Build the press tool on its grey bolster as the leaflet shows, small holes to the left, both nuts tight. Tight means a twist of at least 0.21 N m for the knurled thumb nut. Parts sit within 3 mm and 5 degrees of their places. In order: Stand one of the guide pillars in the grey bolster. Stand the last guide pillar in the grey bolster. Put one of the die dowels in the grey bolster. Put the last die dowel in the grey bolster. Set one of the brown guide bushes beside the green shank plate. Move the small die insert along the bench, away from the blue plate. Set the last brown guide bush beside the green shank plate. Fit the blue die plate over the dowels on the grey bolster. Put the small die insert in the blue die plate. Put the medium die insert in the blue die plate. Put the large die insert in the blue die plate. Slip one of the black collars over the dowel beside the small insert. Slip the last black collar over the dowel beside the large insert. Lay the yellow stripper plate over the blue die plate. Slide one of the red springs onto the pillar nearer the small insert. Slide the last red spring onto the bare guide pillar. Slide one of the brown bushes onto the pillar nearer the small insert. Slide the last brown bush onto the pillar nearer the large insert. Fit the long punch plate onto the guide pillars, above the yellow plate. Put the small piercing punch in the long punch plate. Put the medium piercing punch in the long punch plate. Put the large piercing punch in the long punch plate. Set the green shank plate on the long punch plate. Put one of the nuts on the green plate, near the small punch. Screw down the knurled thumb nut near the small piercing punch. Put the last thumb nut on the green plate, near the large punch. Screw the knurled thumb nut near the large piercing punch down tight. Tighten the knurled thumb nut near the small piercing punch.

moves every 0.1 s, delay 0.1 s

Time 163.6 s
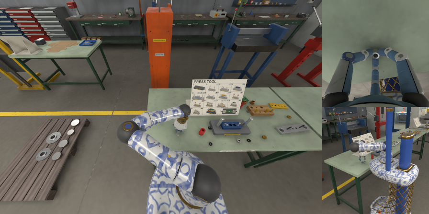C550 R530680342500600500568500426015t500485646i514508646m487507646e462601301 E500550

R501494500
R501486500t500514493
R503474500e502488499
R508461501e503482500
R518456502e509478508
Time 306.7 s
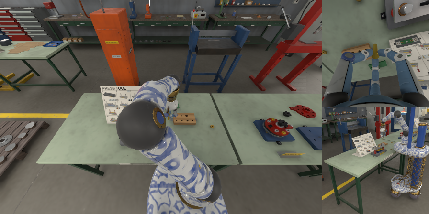C550 R507634348500600501429500571014t500485645i513508646m487507645e486543274 E500550

R451485481e492503471
R451485481499501501500e492504474
R450488480e491506476
R450495480499501501500e489509479
R456509483
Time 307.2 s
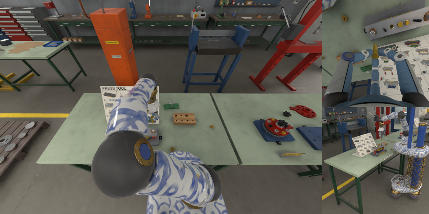C550 R481627337501600500431500572014t500485646i513507646m487507645e481545258 E500550

R466526487
R479534492
R490531496e488512501
R497520499e491508501
R500509500e497503500
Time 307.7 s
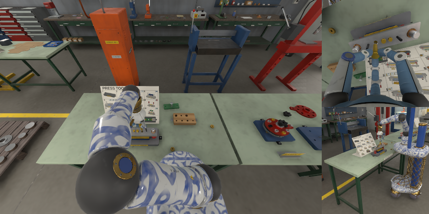C550 R465638331500600499431501572014t500485646i513507646m487507645e475552254 E500550

hold
hold
hold
R500503500501500500500
R500506501m517491490
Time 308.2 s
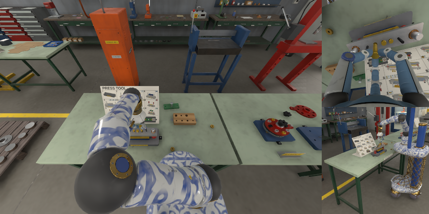C550 R465640331500600500431500572014t500485646i513507646m487507645e474552254 E500550

R500508501501500501500
R501509500
R501514500
R500518500
R500519500
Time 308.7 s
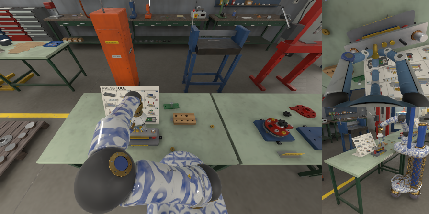C550 R465645331499600501431499572014t500485646i513507646m487507645e473553255 E500550

R500515500
R500508500
hold
hold
hold
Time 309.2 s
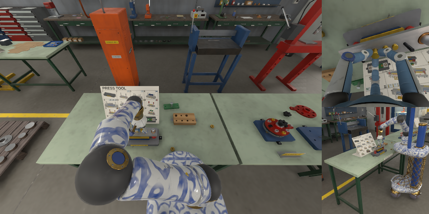C550 R465652331499600501431499572014t500485646i513507646m487507645e471555257 E500550

Rt500507497i491494495m508495496
Rt500501500i499500500m501500500
Rt500499500i501500500m499500500
Rt500499500i501501500m499501500
Rt500498499i501501499m499501499
